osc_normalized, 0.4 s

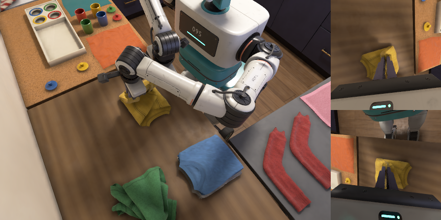R 348 -1 124, -4 -31 -95, 15 94 -31, 7. L 463 -14 124, -4 -31 -95, -15 -94 31, 7. Base. Camera 663 452 808, -32 -40 -86, -78 63 -1

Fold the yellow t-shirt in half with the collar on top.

[0.003, 0.162, -0.227, -0.051, 0.010, -0.009, 0.93, 0.008, 0.168, -0.221, -0.059, 0.011, -0.009, 0.87, 0.000, 0.000, 0.000]
